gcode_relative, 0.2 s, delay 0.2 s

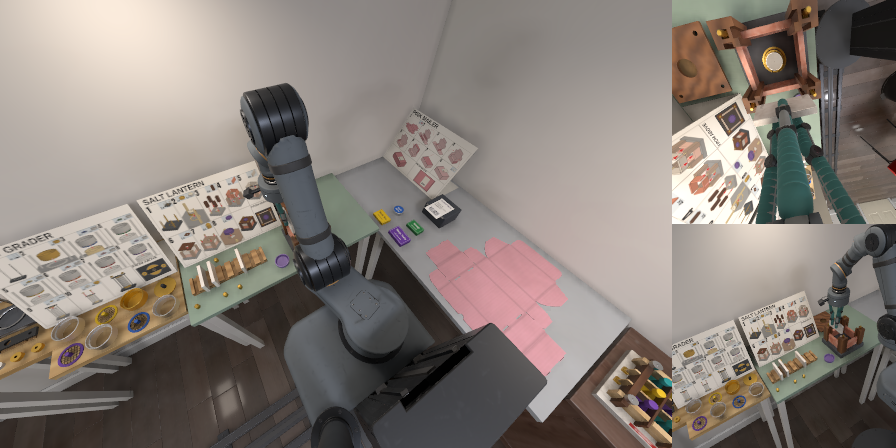R 524 25 191, 1 0 -100, -87 -49 -1, 20. Base. Camera 2 131 839, 50 -31 -81, -52 -85 0

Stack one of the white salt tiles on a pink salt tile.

G91 G1 X-0.5 Y0.5 Z-10.1 A0.0 B0.0 C0.0 S10.8
